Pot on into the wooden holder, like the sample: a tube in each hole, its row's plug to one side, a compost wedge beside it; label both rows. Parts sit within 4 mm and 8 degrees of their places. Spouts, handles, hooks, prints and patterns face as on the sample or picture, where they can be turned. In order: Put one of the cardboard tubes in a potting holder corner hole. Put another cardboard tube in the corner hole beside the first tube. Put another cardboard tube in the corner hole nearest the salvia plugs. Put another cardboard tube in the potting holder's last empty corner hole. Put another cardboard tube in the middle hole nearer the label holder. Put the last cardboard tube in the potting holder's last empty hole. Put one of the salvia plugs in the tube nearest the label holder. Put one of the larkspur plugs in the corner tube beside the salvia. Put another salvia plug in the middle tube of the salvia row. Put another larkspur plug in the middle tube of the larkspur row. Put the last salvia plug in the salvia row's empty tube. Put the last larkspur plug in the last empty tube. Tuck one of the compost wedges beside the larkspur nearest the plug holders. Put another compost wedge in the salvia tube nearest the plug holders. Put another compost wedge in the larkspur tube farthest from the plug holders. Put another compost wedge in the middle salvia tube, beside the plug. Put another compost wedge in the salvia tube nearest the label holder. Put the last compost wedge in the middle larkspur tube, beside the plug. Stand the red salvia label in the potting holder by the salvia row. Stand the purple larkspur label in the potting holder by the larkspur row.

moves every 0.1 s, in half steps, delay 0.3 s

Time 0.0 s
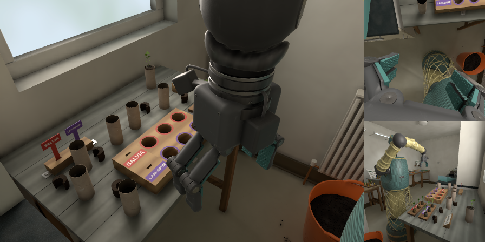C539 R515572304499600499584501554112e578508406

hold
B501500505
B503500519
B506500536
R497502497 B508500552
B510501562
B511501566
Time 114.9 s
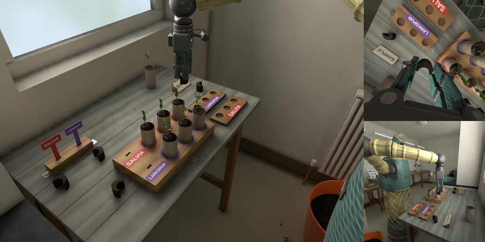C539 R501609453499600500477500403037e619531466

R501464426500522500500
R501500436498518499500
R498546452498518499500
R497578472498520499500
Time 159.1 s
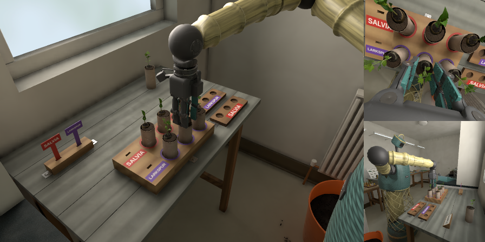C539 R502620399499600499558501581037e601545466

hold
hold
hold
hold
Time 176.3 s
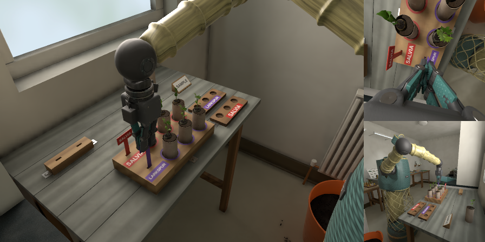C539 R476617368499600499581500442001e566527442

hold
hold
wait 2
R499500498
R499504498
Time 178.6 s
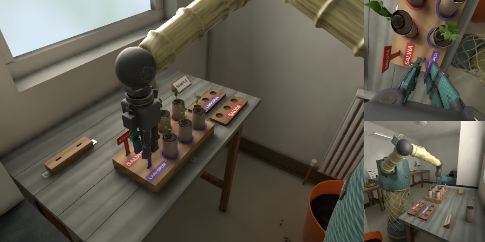C539 R476621368500600500581500442020e564529442

R521410483500500500540
R538408473500500500540
R554414463500500500538
R561424456
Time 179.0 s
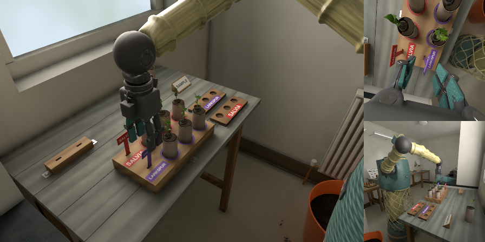C539 R476610368500600499581500442062e567524441

R555436459
R544450468
R531466477
R520480487
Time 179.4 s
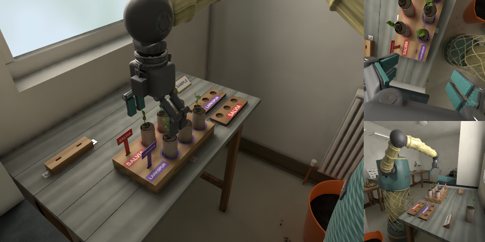C539 R485594362499600500581501442112e575512440

R508490494
hold
hold
hold
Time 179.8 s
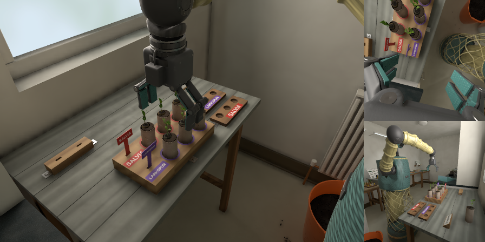C539 R494584356499600500581501442112e579507439

hold
hold
hold
hold
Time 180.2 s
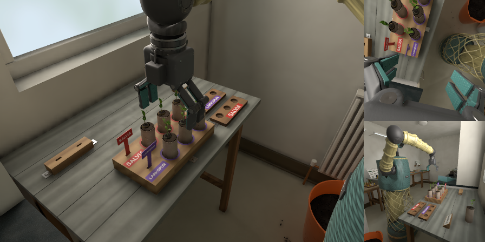C539 R494583355499600499581500442112e579507439

hold
hold
hold
hold
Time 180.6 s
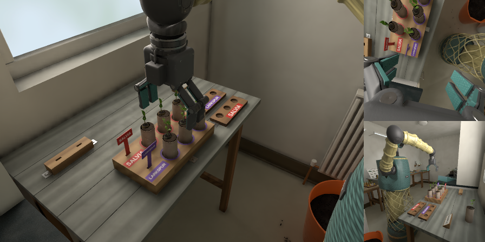C539 R494583355499600499581500442112e579507439

hold
hold
hold
hold
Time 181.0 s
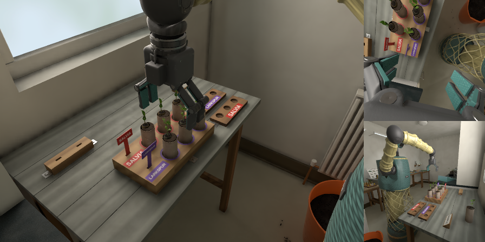C539 R494583355499600499581500442112e579507439

done
